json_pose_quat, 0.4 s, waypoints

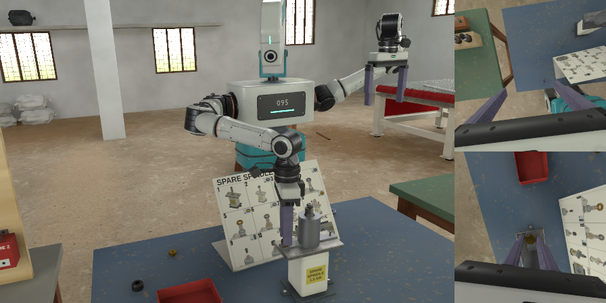R 588 -217 185, 0 0 -100, -95 32 0, 34. L 342 300 478, 0 0 -100, 0 -100 0, 128. Base. Camera 1352 -633 689, -91 31 -29, 33 94 -4
{"right": {"position": [0.588, -0.217, 0.185], "rotation": [0.002, -0.583, 0.813, 0.000], "gripper": 0.034}, "left": {"position": [0.342, 0.300, 0.478], "rotation": [0.000, 1.000, 0.000, 0.000], "gripper": 0.128}, "base": [0.000, 0.000, 0.000]}

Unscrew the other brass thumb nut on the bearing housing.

{"right": {"position": [0.587, -0.217, 0.173], "gripper": 0.000}, "left": {"position": [0.341, 0.300, 0.478]}}
